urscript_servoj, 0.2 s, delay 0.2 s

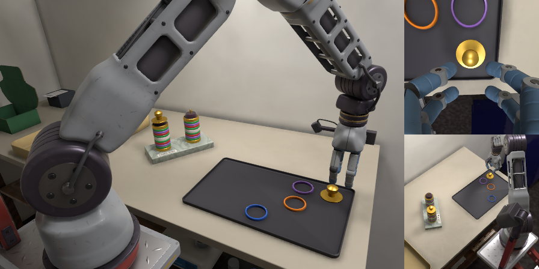R joints 38 43 93 0 45 -37, 763 -372 78, -1 1 -100, 100 -2 -1, 36, tips 19 -26 147, 18 26 146, -18 26 146, -18 -26 147. Torso joints 406. Base. Camera 60 -411 524, 75 49 -44, 52 -85 -7
servoj([0.6611, 0.7457, 1.6205, 0.0030, 0.7834, -0.6415])
rq_move(182)
set_thumb([0.019, -0.026, 0.147])
set_index([0.018, 0.026, 0.146])
set_middle([-0.018, 0.026, 0.146])
set_ring([-0.018, -0.026, 0.147])
set_torso([0.406])
set_base([0.000, 0.000, 0.0000])

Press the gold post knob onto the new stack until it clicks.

servoj([0.6633, 0.7998, 1.6315, 0.0032, 0.7185, -0.6436])
rq_move(183)
set_thumb([0.019, -0.026, 0.146])
set_middle([-0.018, 0.025, 0.146])
set_ring([-0.018, -0.027, 0.147])
set_base([0.000, 0.000, 0.0001])
